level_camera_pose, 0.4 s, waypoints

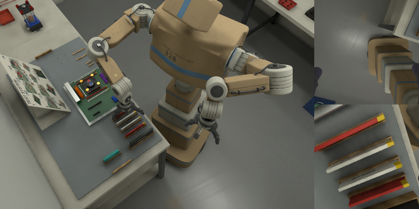R -166 1301 617, 0 100 1, 98 0 18, 126, tips 0 -84 141, 0 82 142. L 186 1028 406, 0 100 0, -84 0 54, 126, tips 0 75 146, 0 -74 147. Base. Camera 1388, 0 88 47, 100 0 0
R459825404500600501598500518126t500500500i500500500 L546757352500600500416500554126t500500500i500500500 B500500500

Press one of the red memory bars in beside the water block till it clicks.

R468826389500600500580500560126t500501500i500501500 L547757351500600500416500554126
